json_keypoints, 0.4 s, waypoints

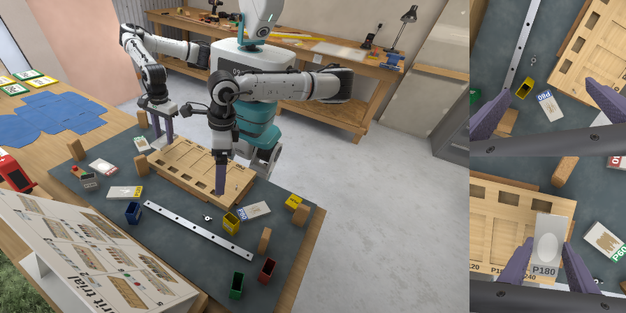R 431 -153 959, 0 -1 -100, 7 -100 1, 49. L 532 178 1046, 0 0 -100, -81 -59 0, 128. Base. Camera 923 427 1512, -67 -35 -65, -52 85 8
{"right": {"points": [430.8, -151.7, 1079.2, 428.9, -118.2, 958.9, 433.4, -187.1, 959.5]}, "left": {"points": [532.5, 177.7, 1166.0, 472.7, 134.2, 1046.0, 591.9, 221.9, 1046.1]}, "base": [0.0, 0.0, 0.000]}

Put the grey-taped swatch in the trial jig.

{"right": {"points": [395.9, -62.9, 1056.2, 395.1, -33.6, 936.2, 395.5, -92.6, 936.3]}, "left": {"points": [532.5, 177.8, 1165.6, 472.8, 134.2, 1045.6, 592.0, 221.9, 1045.7]}, "base": [-0.1, 0.0, 0.000]}
